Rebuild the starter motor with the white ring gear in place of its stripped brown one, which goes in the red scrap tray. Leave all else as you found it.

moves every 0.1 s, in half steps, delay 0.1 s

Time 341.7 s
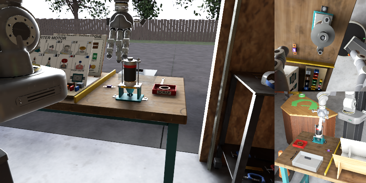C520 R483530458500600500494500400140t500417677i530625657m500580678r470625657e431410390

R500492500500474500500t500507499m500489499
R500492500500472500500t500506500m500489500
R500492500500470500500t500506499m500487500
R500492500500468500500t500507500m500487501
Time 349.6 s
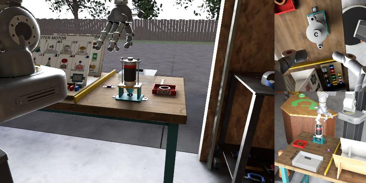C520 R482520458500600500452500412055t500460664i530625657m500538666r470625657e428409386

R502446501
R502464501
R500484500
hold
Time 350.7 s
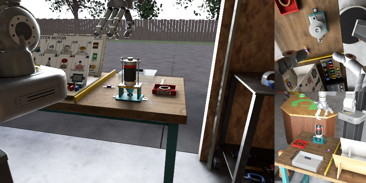C520 R482511458500600500452500412055t500460664i530625657m500538666r470625657e427408383

done
